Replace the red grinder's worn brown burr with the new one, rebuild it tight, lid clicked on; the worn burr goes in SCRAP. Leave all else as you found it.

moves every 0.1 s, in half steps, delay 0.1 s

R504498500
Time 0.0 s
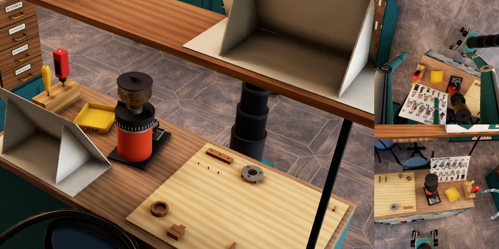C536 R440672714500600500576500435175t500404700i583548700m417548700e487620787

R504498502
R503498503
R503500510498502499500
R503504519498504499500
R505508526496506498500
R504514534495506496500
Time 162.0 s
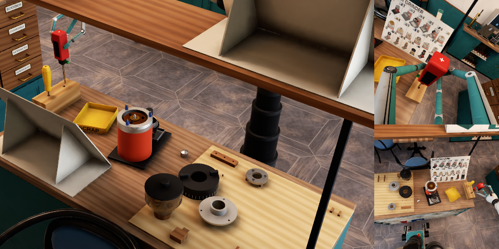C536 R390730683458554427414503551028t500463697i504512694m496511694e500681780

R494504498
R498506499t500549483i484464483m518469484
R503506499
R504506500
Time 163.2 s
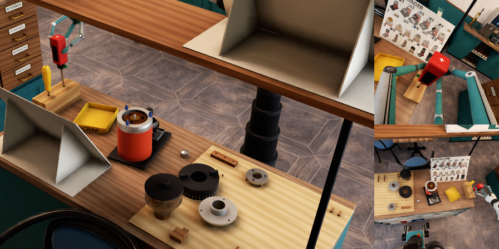C536 R389735683458554427414503551028t500463697i504512694m495511694e498683779

R504512500
R504530500
R504548500
R504556500i486465485m516467484
R504556500
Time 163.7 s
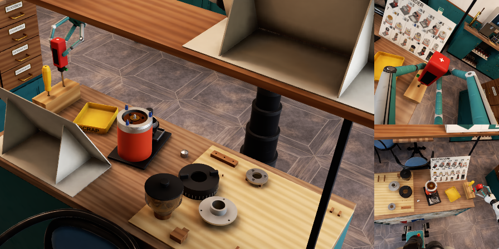C536 R389740683458554427414503551028t500463697i504511694m495511694e498685779

R502548501
R504536502
Ri486468486m515468486
hold
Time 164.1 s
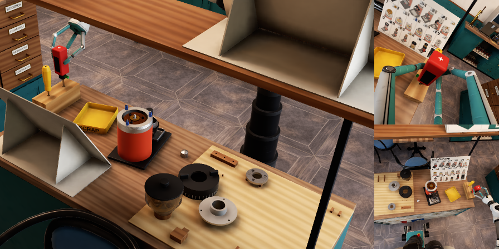C536 R389748683458554427414503551027t500461697i505509694m496509694e498689778

hold
R502498501
hold
R503496499
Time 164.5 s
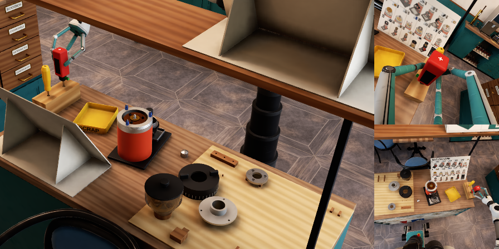C536 R389748683458554427414503551027t500461697i505509694m496509694e498689778

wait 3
Rt500545487i487473489m513474489
R502498501t500519496i494491496m506491496
Rt500499500i501500500m499500500
Rt500498500i501500500m499500500
R500498500t500498500i501500500m499500500
Ri501501500m498501500
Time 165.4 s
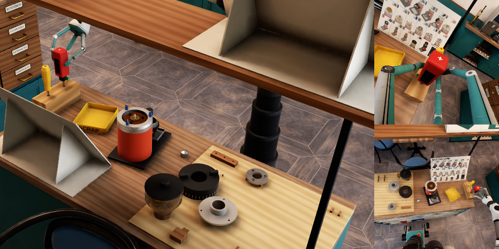C536 R389748683458554427414503551032t500457697i507510694m494510694e498689778

Rt500498500i505502501m495502501
Rt500490501i519508503m481508503
Rt500484502i528512505m471512505
Rt500489502i524510504m475510504
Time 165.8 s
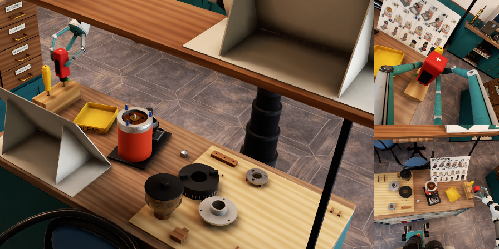C536 R389748683458554427414503551054t500449698i520516697m481515697e497689778

Rt500499501m486505502
Rt500505500i505501500m494502500
Rt500506500i503500500
Rt500505500
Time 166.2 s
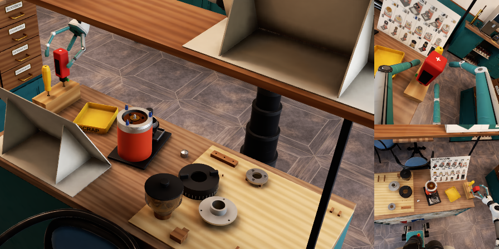C536 R389748683458554427414503551084t500445700i539523699m461523699e497689778

Rt500504500
Rt500504500
Rt500504500
Rt500503500
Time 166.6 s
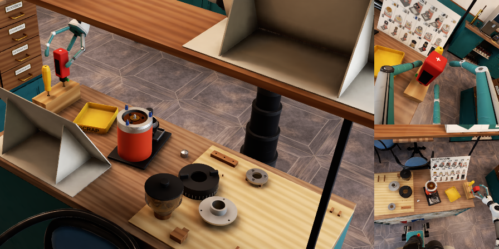C536 R389748683458554427414503551082t500450700i540523699m460523699e497689778

Rt500502500
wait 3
R504494500
R504478500
R504456500
R503430499
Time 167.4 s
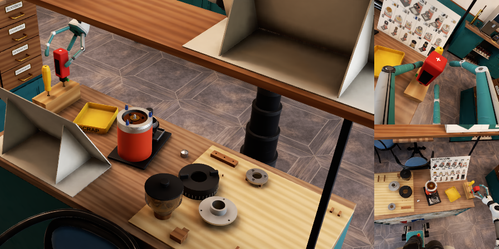C536 R389747683458554427414503551080t500453700i540523699m460523699e498688778

R503410499
R506398496
R509394493502498501500
R524408477505494498500
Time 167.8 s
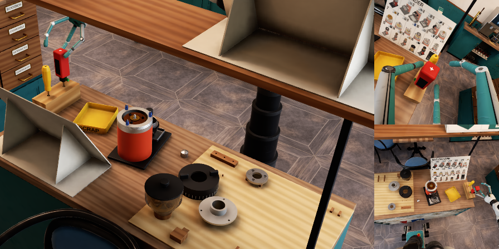C536 R389734683458554427414503551080t500454700i540523699m460523699e499681779

R541428458510490496500
R565456431516484492500
R582476408522478489500
R597492393524474488500
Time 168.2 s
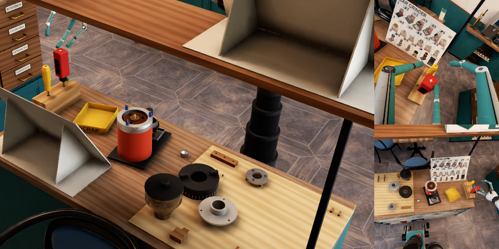C536 R396724676463559428412502547080t500454700i540523699m460523699e497674778

R605500385526472489500
R610502383528470490500e447488455
R610502383530470490500
R610502383530472490500
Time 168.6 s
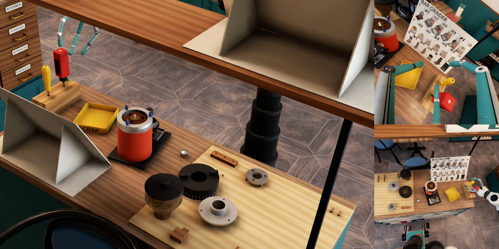C536 R410725661476569432406502535080t500454700i540523699m460523699e492670774

R608504382529474492500
R611506381531480493500
R610508383533488492500
R609512385536506491500
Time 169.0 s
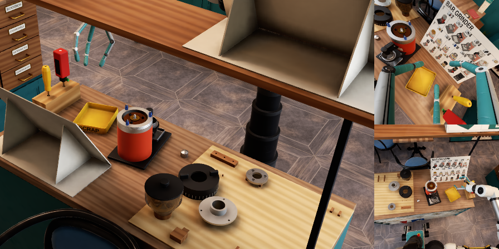C536 R428727644488580441402501522080t500454700i540523699m460523699e481671763

R607516386541524491500
R603520389541542489500
R601522390544554488500e419552299
R600524392544562483500e435540286
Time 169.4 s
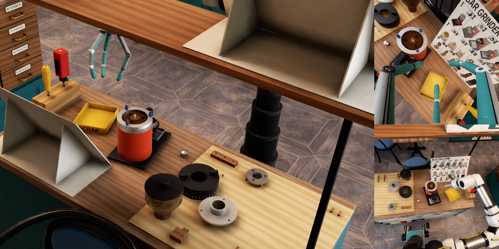C536 R446731625490592462405502532080t500454700i540523699m460523699e463682734

R598524391542566480500
R593526397539564479500
R588524406535560477500
R571522425529550482500
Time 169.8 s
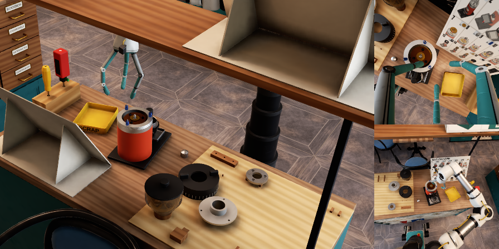C536 R460736610492599487422502562080t500454700i540523699m460523699e457686701

R556516443521538485500
R536510465513524490500
hold
hold
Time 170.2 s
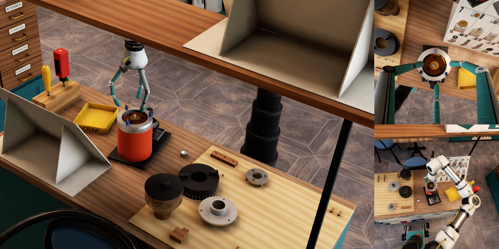C536 R469739601499600500436499577080t500454700i540523699m460523699e458688686

hold
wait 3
R504498502
R503500503
hold
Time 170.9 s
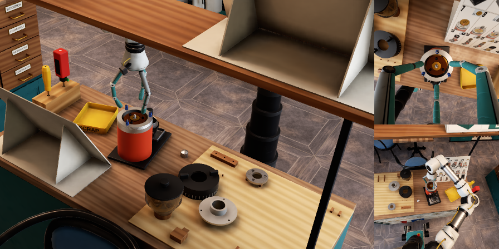C536 R469739601500600500437500578080t500454700i540523699m460523699e459688686

hold
hold
hold
Rt500495501i505503501m495502501
Rt500480503i517510503m483510503
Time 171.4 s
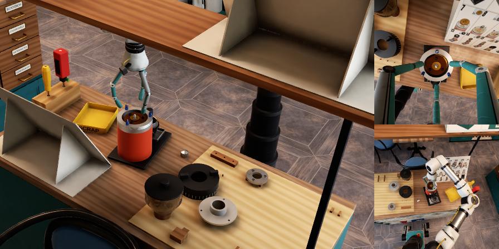C536 R469739601500600500437500578083t500452700i541523700m459524700e458688687

Rt500467502i531518502m468518502
Rt500465499i535520499m465520499
Rt500472497i524514497m476514497
hold
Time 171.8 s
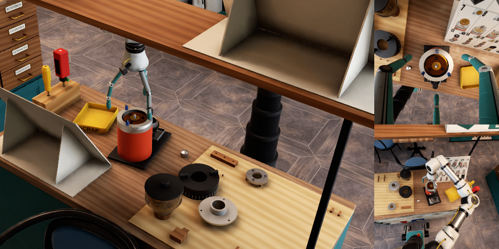C536 R469739601500600500437500578172t500409701i580546701m420546700e459688687

hold
hold
Rt500505500i496498499m505497500
Rt500507500i491495501m509495501
Rt500527506i474485507m526485507
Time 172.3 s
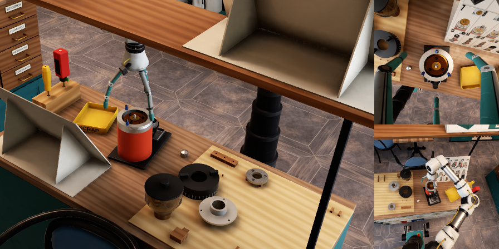C536 R469739601500600500437500578168t500408700i578545700m423545700e459688687

Rt500530505i474485505m526485505
Rt500530504i474485504m526485504
Rt500524500i480488500m520488500
Rt500520499i483490499m516491499
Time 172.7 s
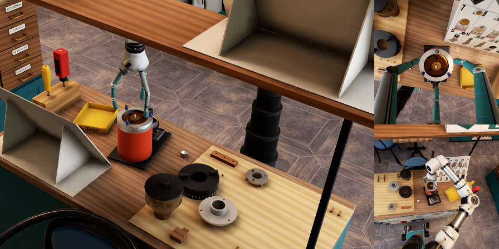C536 R469739601500600500437500578091t500447705i545526706m455526706e458688687

Rt500516498i488493498m512493498
Rt500512497i490495497m509495497
Rt500510496i492496496m508495496
Rt500508496i493496496m507496496
